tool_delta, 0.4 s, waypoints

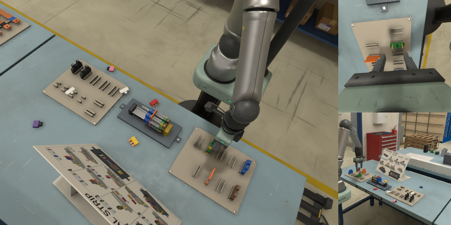R 264 728 320, 0 100 1, 52 0 86, 51. Base. Camera 840, 10 86 50, 99 -12 0

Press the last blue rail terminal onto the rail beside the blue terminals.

R373511522500500500500
